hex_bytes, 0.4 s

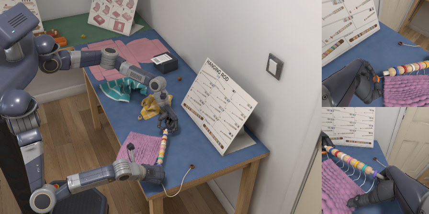R -44 1168 970, 7 88 48, 100 -8 0, 36, tips 60 -13 115, 21 42 64, 5 33 87, -9 37 59, -15 24 69. L -6 1139 1209, -37 78 -51, -92 -39 7, 9, tips 18 -29 107, 18 -63 108, 6 -44 64, -10 -42 58, -22 -42 53. Base. Camera 1953, -1 63 78, 100 2 0

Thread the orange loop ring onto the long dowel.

800800800800800800A118008008008008008008008008008008008008008008008108047E46CDAD15E2FFF800800800800800800800800800800800800800800800800800800
